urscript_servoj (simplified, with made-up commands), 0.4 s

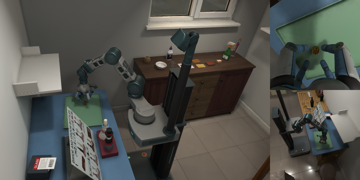R joints 81 -50 34 100 1 45 -52, 432 -377 62, 0 -1 -100, 94 34 0, 59, tips 0 -39 158, 40 0 157, 0 39 157, -40 0 157. Torso joints 591. Base. Camera 542 1027 1211, -28 -75 -60, -95 29 8
servoj([1.4201, -0.8765, 0.6002, 1.7484, 0.0108, 0.7909, -0.9000])
rq_move(161)
set_thumb([0.000, -0.039, 0.158])
set_index([0.040, 0.000, 0.157])
set_middle([0.000, 0.039, 0.157])
set_ring([-0.040, 0.000, 0.157])
set_torso([0.591])
set_base([0.000, 0.000, 0.0000])

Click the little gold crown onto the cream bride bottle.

servoj([1.4162, -0.8725, 0.6313, 1.7486, 0.0062, 0.7595, -0.8973])
rq_move(177)
set_thumb([0.000, -0.033, 0.158])
set_index([0.036, 0.000, 0.157])
set_middle([0.000, 0.034, 0.157])
set_ring([-0.036, 0.000, 0.157])
set_base([0.000, 0.000, 0.0003])
